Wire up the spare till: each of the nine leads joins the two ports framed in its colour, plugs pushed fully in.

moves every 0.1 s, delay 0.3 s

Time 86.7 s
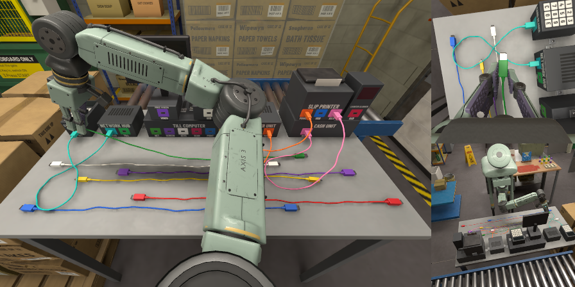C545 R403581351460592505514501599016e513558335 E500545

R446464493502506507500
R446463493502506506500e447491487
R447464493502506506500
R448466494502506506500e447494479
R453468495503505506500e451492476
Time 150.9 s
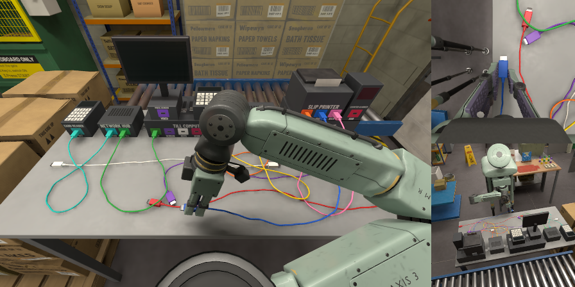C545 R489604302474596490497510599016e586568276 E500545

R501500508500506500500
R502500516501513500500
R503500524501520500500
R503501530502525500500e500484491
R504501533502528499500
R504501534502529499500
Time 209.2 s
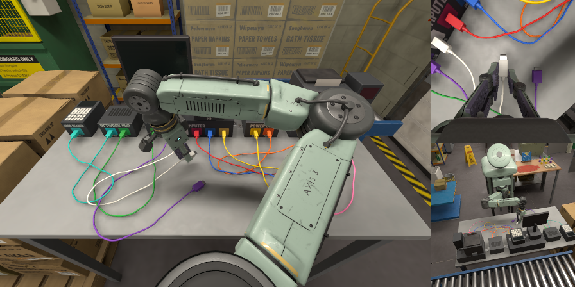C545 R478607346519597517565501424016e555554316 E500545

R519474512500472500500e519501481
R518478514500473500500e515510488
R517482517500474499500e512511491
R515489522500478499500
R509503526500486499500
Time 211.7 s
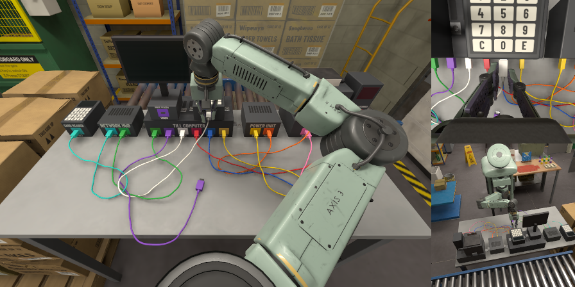C545 R495592375500597526600500501016e565559309 E500545

R500500510504501501500
R500500505503501501500
R500500501502500501500
R500500500
R500500500501500500500
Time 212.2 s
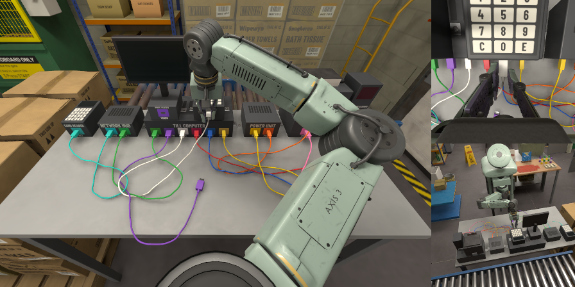C545 R495592376500597525600500501016e564560310 E500545

hold
hold
R500500506501500500500
R500500511503500500500
R500500515
R500501518505500501500e499499501
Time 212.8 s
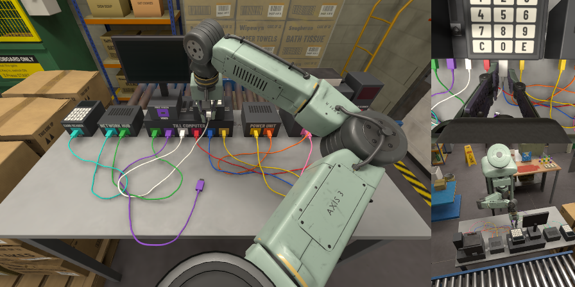C545 R495592375500596526600500501016e565560309 E500545

R500501516505501501500
R500501511
R500501503503500500500
R500500498501500500500
R500500497
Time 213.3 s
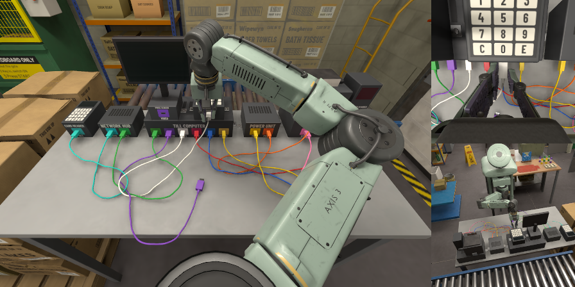C545 R495592377500597526600500501017e564560310 E500545

R500500497
hold
hold
R500500497499500500510
hold
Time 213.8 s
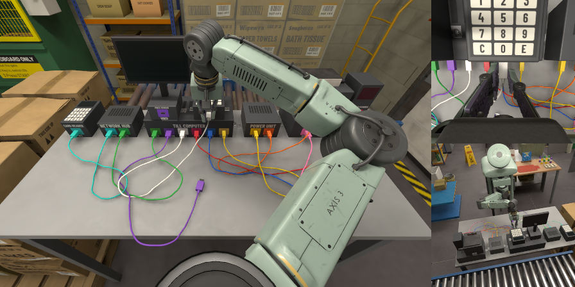C545 R495592376500596527600500501016e565560308 E500545

hold
R500500500
R500496498
R500487493
R500481483500500500516
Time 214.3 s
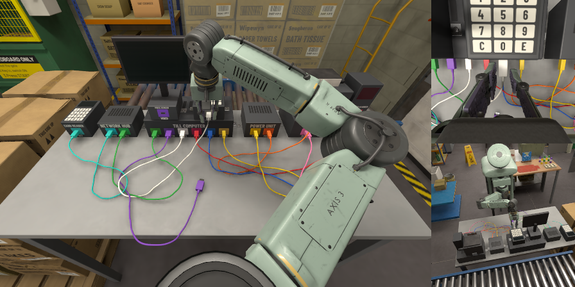C545 R495592375500596527600500501026e565560309 E500545

R500481471500501500500e507487487
R497483458500503500500e509485483
R493486446499506500500e509485482
R491493440499508500500
R490502440499509500500
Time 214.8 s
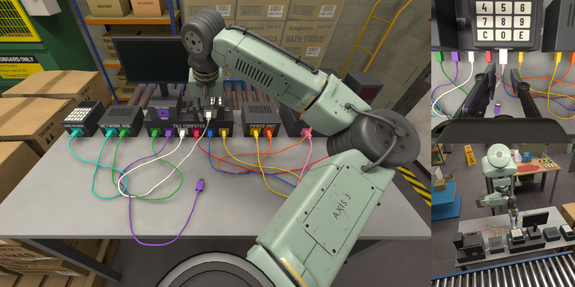C545 R495585368500596527600500500029e567556305 E500545

R491514445499509500500
R493526454498508500500e507499490
R494529464498506500500e505501494
R496522477499504501500e503502496
R498512488499502501500
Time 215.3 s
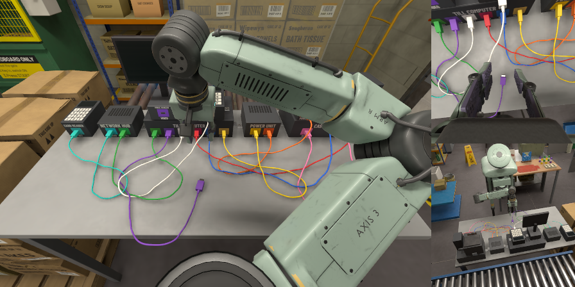C545 R491583340503596527599500488042e571551297 E500545

R499506495
hold
R500500500
hold
R500502500
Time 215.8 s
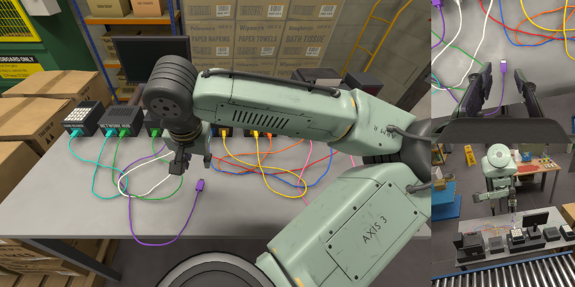C545 R489593326505596526598501479042e573551295 E500545

R500509500e500509501
R500517500e500517501
R500522500e500520500
R500521500e500520500
R500516500e499517500
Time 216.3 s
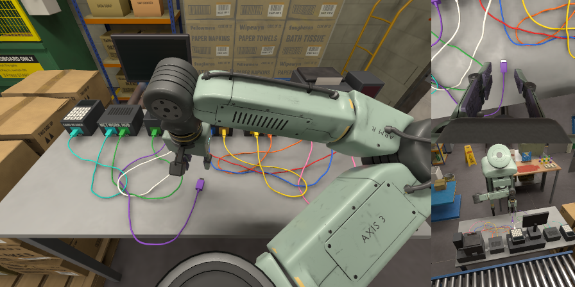C545 R489594326505597525598501480042e573551295 E500545

R500508500e499511499
hold
hold
hold
hold
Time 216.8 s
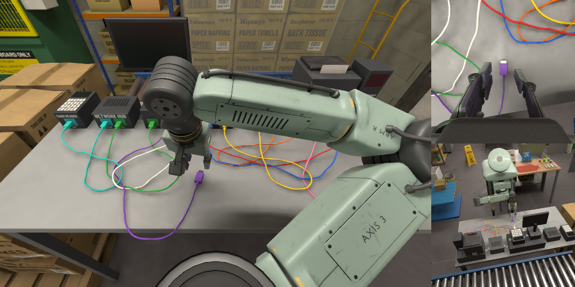C545 R489593326505597525598501480042e573551295 E500545

R500509497500499499489
R499518495
R499522494500499499500
R499521495
R499518497500499500500
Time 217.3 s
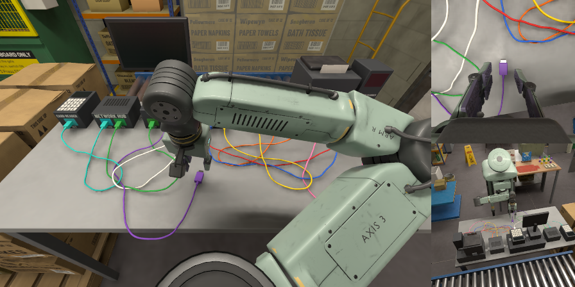C545 R489596325505597525598500480041e573551295 E500545

R500515498
R500513499
R500510500
R500506500
hold
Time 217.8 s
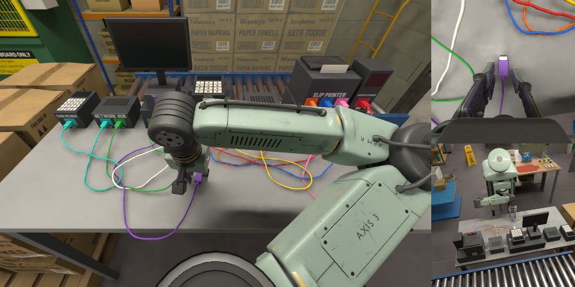C545 R488605323506597525598499482031e574556296 E500545

hold
R500500500500500500469
hold
hold
hold
hold
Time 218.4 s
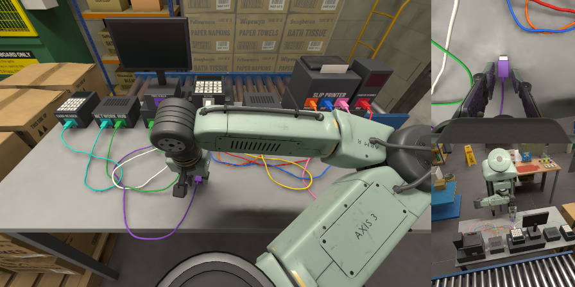C545 R488608323506597525598499482030e574557296 E500545

hold
hold
hold
R500498500
R500491500e499488500
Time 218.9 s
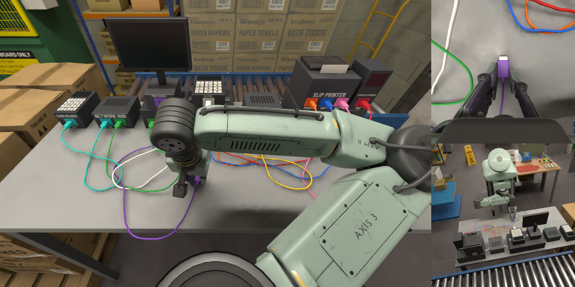C545 R488608323506597525598499482020e574557296 E500545

R500483500e499479500
R500478500e499475501
R500479500e499478501
R500484500e499484500
R500492500e499491499
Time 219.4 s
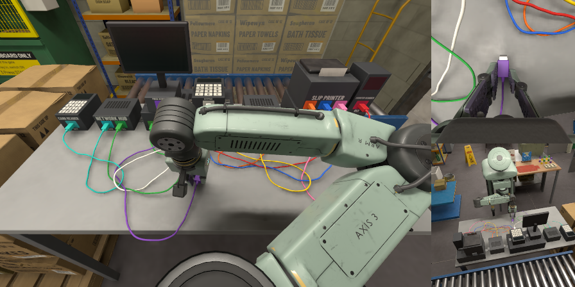C545 R488608323506597525598499482020e574556296 E500545

Re499498500
hold
hold
R494494505500499500500
R487486513500498500500
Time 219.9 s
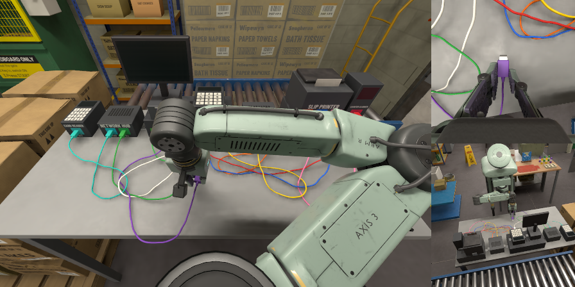C545 R488608323506597525598499482020e574556296 E500545

R478477522500496500500
R471471529500495500500
R465469534500495500500
R462470536501494501500
R460473539501493501500e463486525
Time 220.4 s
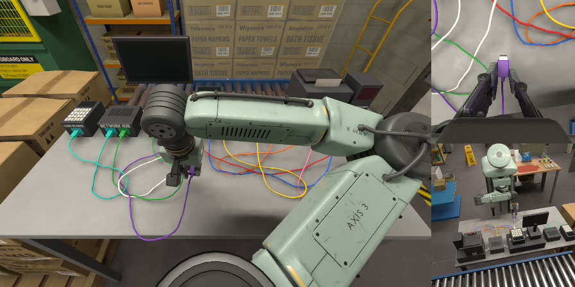C545 R483603329505597525599499485020e569553302 E500545

R461477540501493501500e463488523
R468487538501495501500e469494519
R476497535501496501500
R485506533
R492512529501498501500
